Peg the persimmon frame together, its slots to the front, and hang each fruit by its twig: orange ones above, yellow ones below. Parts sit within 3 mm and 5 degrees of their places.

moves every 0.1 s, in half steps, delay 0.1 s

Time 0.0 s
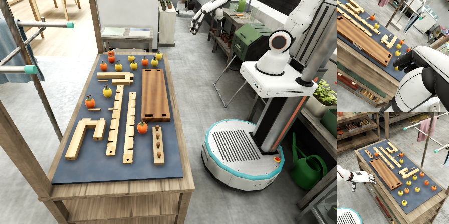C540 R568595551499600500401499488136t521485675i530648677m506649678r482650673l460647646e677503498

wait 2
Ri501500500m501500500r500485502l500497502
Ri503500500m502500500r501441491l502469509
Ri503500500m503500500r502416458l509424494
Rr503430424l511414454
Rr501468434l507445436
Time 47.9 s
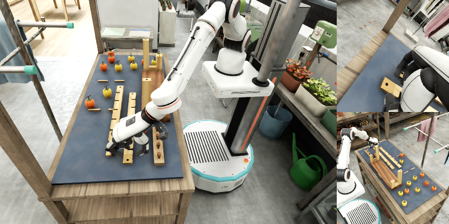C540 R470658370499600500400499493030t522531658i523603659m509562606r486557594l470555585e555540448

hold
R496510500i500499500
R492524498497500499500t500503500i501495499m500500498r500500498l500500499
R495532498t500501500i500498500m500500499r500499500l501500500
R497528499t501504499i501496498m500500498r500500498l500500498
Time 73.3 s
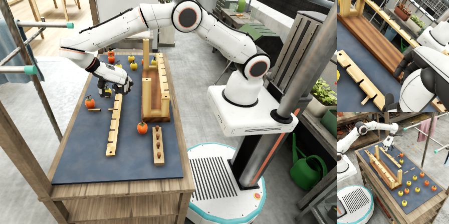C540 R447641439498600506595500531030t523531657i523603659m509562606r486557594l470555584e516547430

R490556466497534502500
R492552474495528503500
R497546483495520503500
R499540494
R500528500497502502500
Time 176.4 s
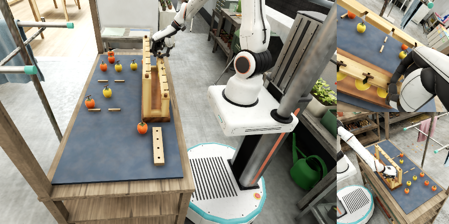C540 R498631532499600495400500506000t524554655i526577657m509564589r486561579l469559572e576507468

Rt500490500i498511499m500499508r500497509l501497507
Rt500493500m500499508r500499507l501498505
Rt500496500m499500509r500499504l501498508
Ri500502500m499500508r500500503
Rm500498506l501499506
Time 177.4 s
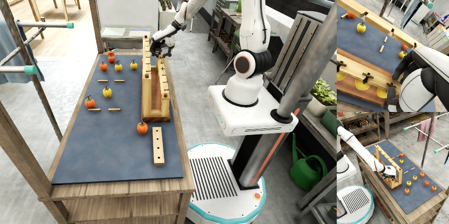C540 R499629532499600496400500506009t524545655i525589656m509562605r486558592l470556584e578506466

R530454499502500496500
R510440501503500494500
R482426501505500488500
R454416503506506485500
R432420506504514486500
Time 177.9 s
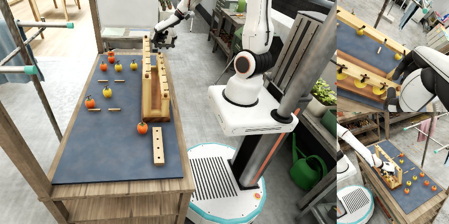C540 R501612533505600499400505507009t524545655i525589656m509562605r486557593l470556585e581503458

R415436512502522487500
R403456516500530491500
R395480518497534499500
R392498520498534504500
R396518520499534510500
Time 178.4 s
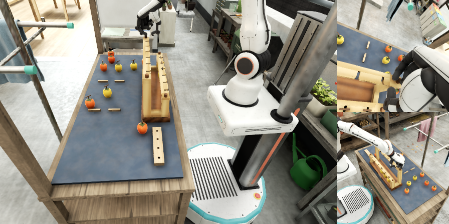C540 R476600537513599495406514532009t524545655i525589656m509562605r486557593l470556585e569508464

R399532520499536514500
R408546520499534514500
R415556521500532512500
R424570520499532507500
R432580518499532503500
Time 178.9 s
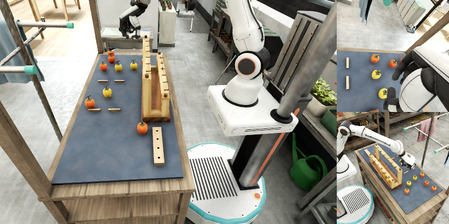C540 R450611543503599490420509560009t524545655i525589656m509562605r486557593l470556585e552518472

R436586518504528502500
R439586518508522502500
R445582517515516503500
R453572515520510503500
R472558507515506503500
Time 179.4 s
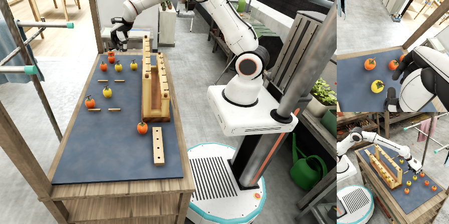C540 R432634548501600495435505575009t524545655i525589656m509562605r486557593l470556585e536533476

R489544501
R500524500504500502500
hold
R504498500
hold
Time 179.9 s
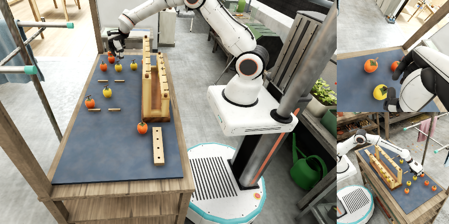C540 R429641549500600500436500577009t524545655i525589656m509562605r486557593l470556585e534536477

hold
hold
hold
R503496498
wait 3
R503514501500502500500t500501500
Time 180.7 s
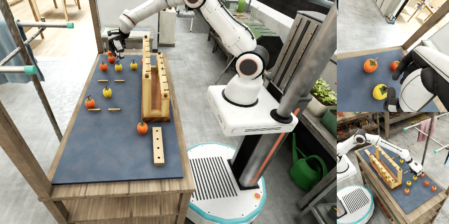C540 R429641550500600500436500577009t524545655i525589656m509562605r486557593l470556585e534535477

R504530500502506499500t500503499i500497499m500500498r500500499l501500498
R504536500t500501500i500499500m500500501r500500501l501500500
R502526499t500502499i500498499m500500499r500500499l500500499
R502512499501500502500t500500501i500499500m500500501r500500501l500500501
Rt500501500l500500499
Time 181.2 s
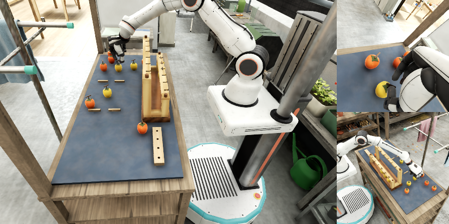C540 R429649550500600501438500578006t524547654i525588656m509562604r486557593l470556584e532538478

R503498498t500503499i500497499m500500497r500500498l501500498
Rt500499500i500499500m500500501r499500500l501500500
Rt500499501l500500501
Rt500498501r500500502
Rt500504500i500496500
Rt500505500i500496501
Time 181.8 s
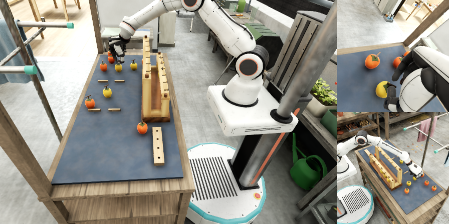C540 R430649550500600501438499578005t524547655i525587656m509561605r486557594l470556584e532538478

Rt500505500i500496501
Rt500503500i501495500
Rt500503500i501494500
Rt500503500i501494500
Rt500503500i500495500
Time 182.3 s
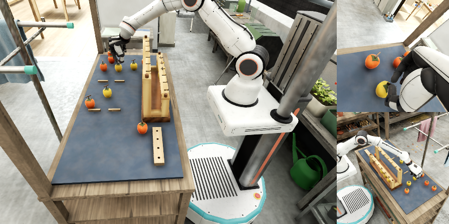C540 R430649550500600501438499578000t524553655i526579657m509561605r486557594l470555584e532538478

Rt500504500i500495500
Rt500499499i500499499
Rt501501498i501497497m500501499r500500499l501500499
Rt501503498i501496497m500500496r500500496l501501497
Rm500499495l501500496
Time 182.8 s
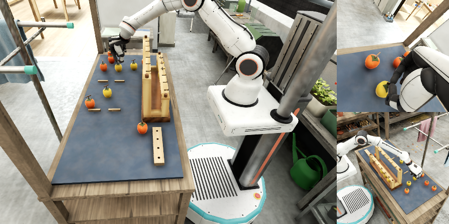C540 R430649550500600501438499578000t525554654i527576656m509562605r486557593l470556584e532538478

R502492499m500500495r500500496
R502484499t500504498i500496498m500500495r500500496l500500496
R502476499t501505498i501495498m500500495r500500496
R502470499t501506497m500500496r500501496l501501497
R501470497m500500496r500501496l501501497
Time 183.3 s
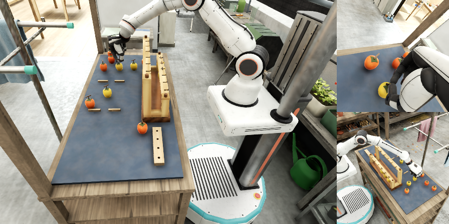C540 R430646550500600501438499578000t524555655i527575657m509561596r486557587l470556578e533537477

R501472497t501507497i501495497m500500496r499501496l501501497
R502478499m500501496r499501496l500501497
hold
R502494499m500502498r500502498l500501498
hold
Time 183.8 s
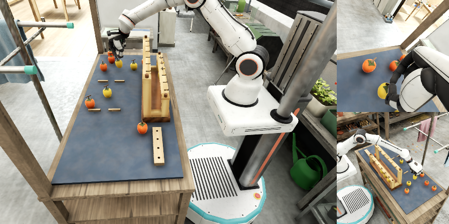C540 R430641550500600501438499578000t525555655i527575657m509562591r486558582l470558574e534535476

Rm500501498r500502498l500501499
hold
R504496495
R510488481500498500500
R517476461500496500500
R525462438500494500500
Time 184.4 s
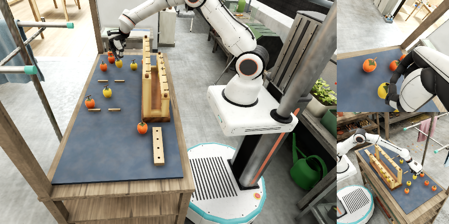C540 R431640547500600501437499578000t525555655i527575657m509564589r486560580l469559573e536531474

R530456423498492501500
R534452414497490499500
R537450410497490499500
R536448409497490499500
R537448408496490498500
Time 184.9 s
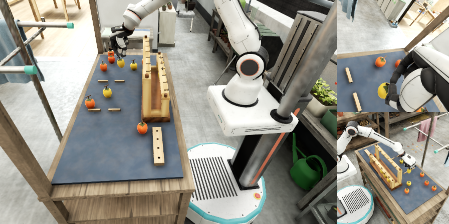C540 R439628526498600501431498572000t525555655i527575657m509564589r486560580l469559573e550515461

R537450408496488498500
R537450408496488498500
R538448409496490498500
R537450410496490498500
R534452414497490499500
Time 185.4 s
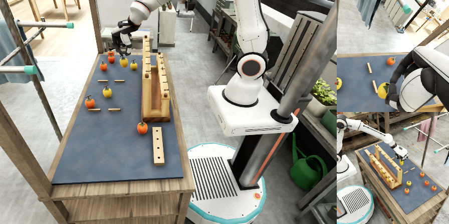C540 R449614501498600500424499565000t525555655i527575657m509564589r486560580l469559573e567505449

R529458426497492499500
R523468443496494498500
R515480462498496497500
R507490480
R503496494496498498500
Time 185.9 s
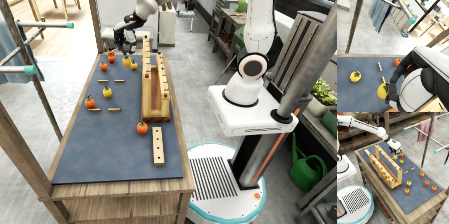C540 R455606486499600500421499561000t525555655i527575657m509564589r486560580l469559572e577502444

hold
hold
R502498499500500500500
B499496500
B499488500
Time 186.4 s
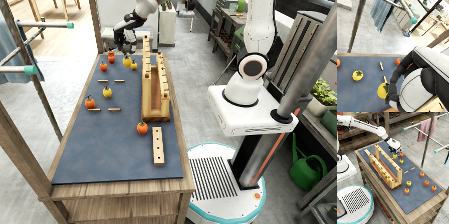C540 R455606485499600498420501560000t525555655i527575657m509564589r486560580l469559572e576502444

R502498503 B498479500
B497472500
B495465500
B495458501
B494451501
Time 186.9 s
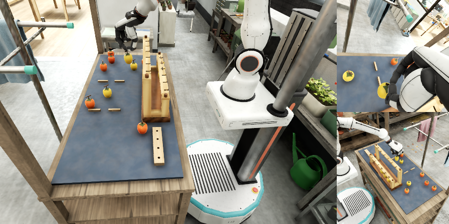C540 R455605500499600499420500560000t525555655i527575657m509564589r486560580l469559572e576502461

B493445500
B493441500
B493437501
B492434501
B491433500
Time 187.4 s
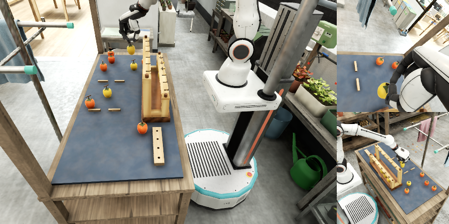C540 R455605532499600498420501560000t525555655i527575657m509564589r486560580l469559572e576502494

B491430500
B492429500
B492431501
B492433501
B492436500
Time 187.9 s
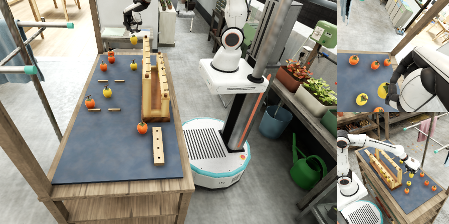C540 R455606570500600498420501560000t525555655i527575657m509564589r486560580l469559572e576502533

B492441500
B493444501
B494450501
B495457500
B495463500
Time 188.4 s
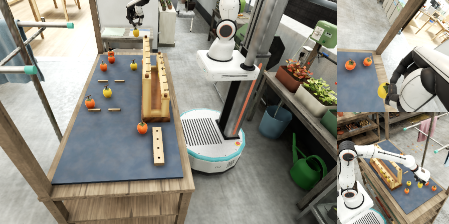C540 R455606601499600498420501560000t525555655i527575657m509564589r486560580l469559572e576502562

B496470500
B498478500
B499486500
hold
hold
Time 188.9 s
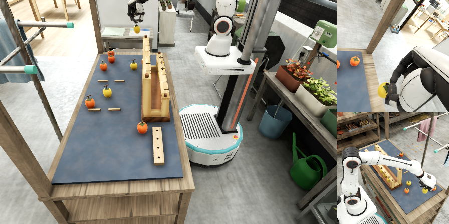C540 R455606614500600498420501560000t525555655i527575657m509564589r486560580l469559572e576502573

hold
hold
hold
R512496481504498495500
R525494458506496490500
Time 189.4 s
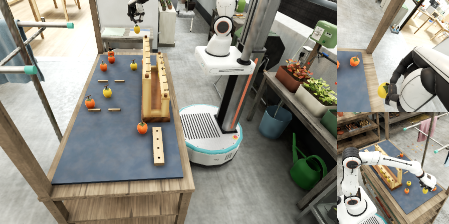C540 R455606613500600498420501560000t525555655i527575657m509564589r486560580l469559572e577502572

R536492434508492486500
R543492418510490485500
R547490409511488487500
R551492404509486488500
R552494401507486489500
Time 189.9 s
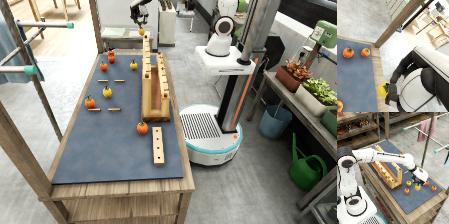C540 R466604593510599509415504553000t525555655i527575657m509564589r486560580l469559572e587500568

R552494401507486489500
R552494401506486490500
R550494402507488492500
R550496402505490493500
R550498402503490494500
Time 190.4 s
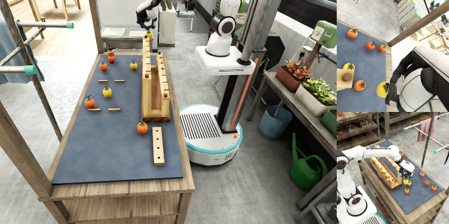C540 R480602567515597519410506543000t525555655i527575657m509564589r486560580l469559572e596500568

R550500402
R550502402
R548506402495502498500
R545510405492506502500
R544514404489506504500
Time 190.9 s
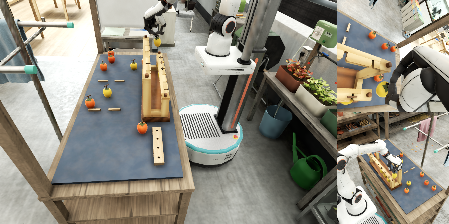C540 R493603540515597520409505541000t525555655i527575657m509564589r486560580l469559572e597500570

R543516405486506503500
R542518403484504500500
R539518402483498498500
R535516404483492498500
R537516403481490499500
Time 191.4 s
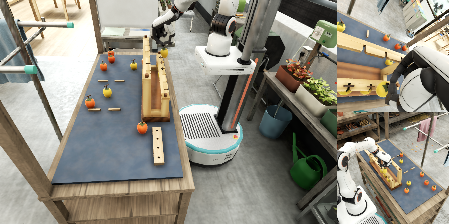C540 R504607513512599508410507542000t525555655i527575657m509564589r486560580l469559572e593500567

R534518402481486499500
R532520402483482498500
R525524403485480502500
R523530402486480503500
R520536401488478507500
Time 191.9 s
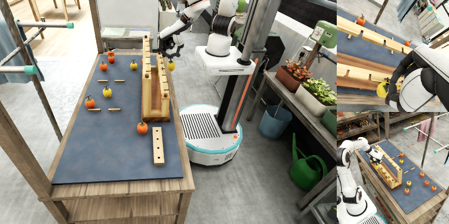C540 R513613486510599498404510527000t525555655i527575657m509564589r486560580l469559572e589500559

R515540404491476512500
R510544421494478513500
R507548439494480510500
R502544467495488507500
R501536486
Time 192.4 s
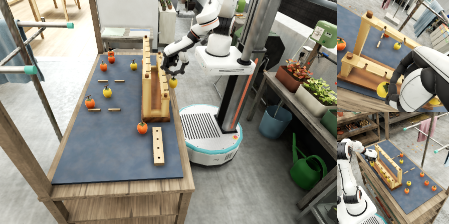C540 R515625464501600495400502508000t525555655i527575657m509564589r486560580l469559572e584503546

R501520497
R501506502
hold
hold
R501498502498498501500
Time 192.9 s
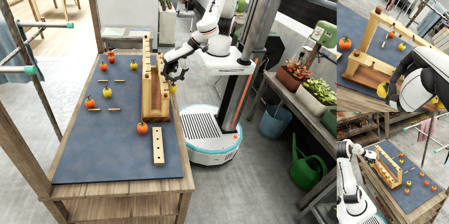C540 R515629463500600493400501507000t525555655i527575657m509564589r486560580l469559572e583504545

R499500503
R485500506496498500500
R472500507495498498500t501507496i500495498r499501499
R465498506495498498500
R464498502
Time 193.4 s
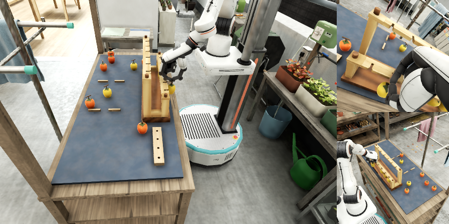C540 R511630464501600491400501505000t524555655i526575657m509564589r486561580l469559572e582504545

R468498500
R472500500
R480502502t501506498i501493496
R489508501i501494497
R497506502
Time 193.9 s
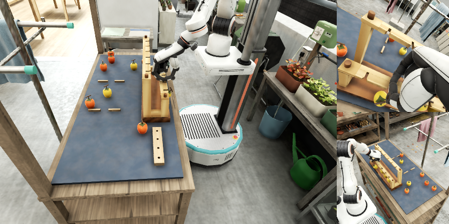C540 R503630463501599490400502505000t524558653i527574657m509564589r485561579l469559572e579505543

hold
hold
hold
Rt501503499i501496498m500501499r500501498l500501499
Rt501500500i500498499m500500502r500500501l500500501
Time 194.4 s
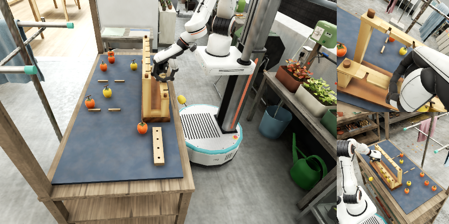C540 R503631463501599490400501505000t524557654i527574657m509564589r485561579l469559572e579505543

R499500503t501500500i500499499m500499504r500499503l501499503
Rt500500499m500498506r500498505l501498504
Rt500501500m500499505r500499504l501498504
Rt500502499i501497498m500500504r500499503
Rt500504498i501495497m500500501r500500501l501500501
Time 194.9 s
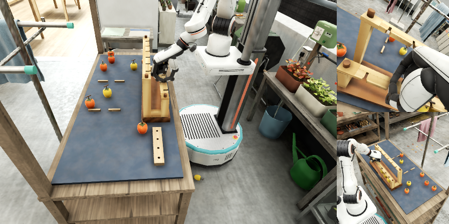C540 R503631463501599490400501505000t525556654i526574657m510562594r486559584l469557576e579505543

Rt500505498i501494497m500501498r500501498l501501498
Rt501505498i501494497m500500497r500501497
Rt501503499i501497498m500500499r500500498
Rt500496500i499505499m499498504r500498504l501498503
Rt500489502i498513500m499497507l500499504
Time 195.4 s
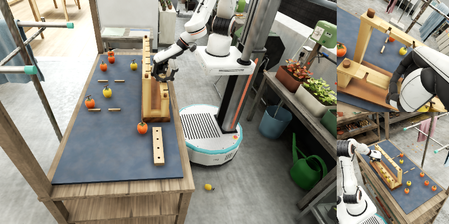C540 R503631463501599490400501505000t525557653i527574656m510562593r486560583l469558575e579505543

Rt500487503i498515501m499500510r500498510l500498508
Rt500491501m500501507
Rm500502505l501498504
Rt500498500l501500502
Rm500500502
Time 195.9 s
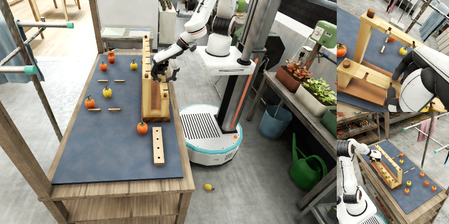C540 R503631463501599490400501505009t524544655i525589657m509562604r486557593l470555584e579505543

R505488504i500499499
R512474505t500501499
R523462503
R534456504500502500500t500501500
R527440503502508499500
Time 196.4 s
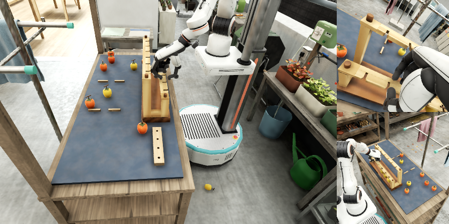C540 R506625464500599489400501505009t524544654i525589656m509561605r486557594l470555585e583503548

R506422503502514499500
R477410504503518498500
R451410507503524498500
R428424511503526498500
R411442514503526498500
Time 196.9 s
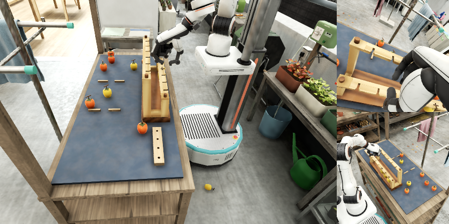C540 R502604465499600491402501522009t524545655i525589656m509561605r486557594l470556585e584502550

R399462516503524498500
R393480517503522498500
R391494518503522501500
R389506519503522501500
R395518518503520501500
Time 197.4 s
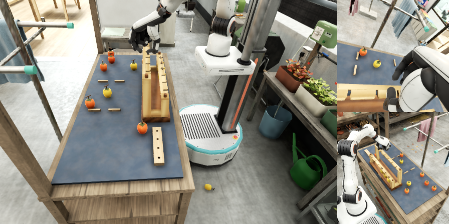C540 R474597469500600494410503543009t524545655i525589656m509561605r486557594l470556585e569509538

R397530517502522503500
R401544517502522503500
R408558516501522502500
R414568514501522502500
R423574514504522502500
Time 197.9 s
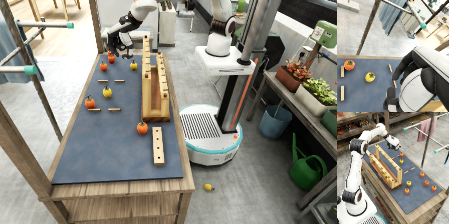C540 R447609473501600496420503560009t524545655i525589656m509561605r486557594l470556585e548524526

R431582512504522502500
R437588510501522502500
R448588509501518502500
R459584509501516502500
R473570506501512502500
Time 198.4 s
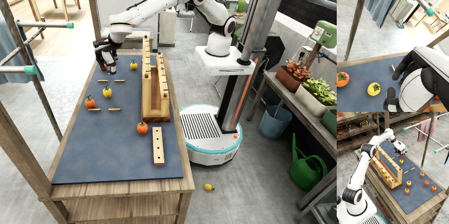C540 R429632475501600499434502575009t524545655i525589656m509561605r486557594l470556585e532549518

R486552503
R497528502
R501508502499500503500
hold
hold
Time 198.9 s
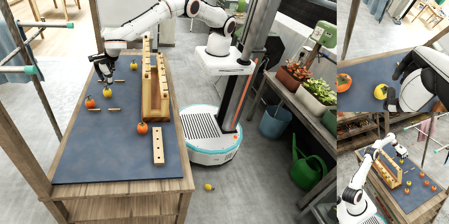C540 R426642475500600499437501577009t524545655i525589656m509561605r486557594l470556585e530554516

R502500503i500500501
R504512507500494500500t500501499i499500500
R508524509500490500500t500503499i500498499m500500498r500500498l500500498
R507528508t500500499i500499500m500501500r499500500l501500500
R503524505500498500500t500502499i500498499m500500499r500500499l500500499
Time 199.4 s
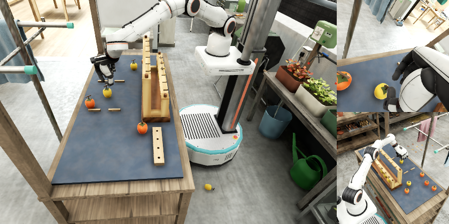C540 R427646476500600499433501575007t524546654i525588656m509561604r486557593l470556584e530552517

R502514503t501503499i501496499m500500496r500501496l501501497
Rt501505499i501495498r500500496
Rt500504499i501496498m500500495r500500496l501501496
Rt499498501i499502501m500500503r500500503l500500503
Rt499498502i499501502m500500506r500500505l500499504
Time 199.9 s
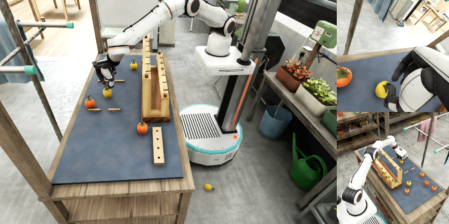C540 R427649477500600499433501574001t525551653i526584654m509562599r486557589l470557580e530553517

Rt500502502i500498502
Rt500504501
Rt500505500i501495500
Rt500504500i501495500
Rt500503500
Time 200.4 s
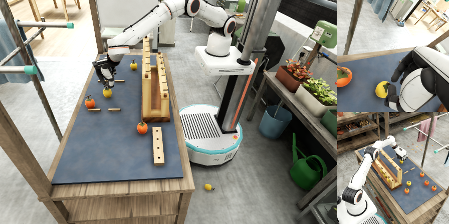C540 R427649477500600499433501574000t525553655i526582657m509561606r486557594l470556584e530553517

Rt500503500i500495500
Rt500503500i500495500
Rt500504500
Rt500500499i500499499
Rt500502498i500497498m500500498r500500498l500500499
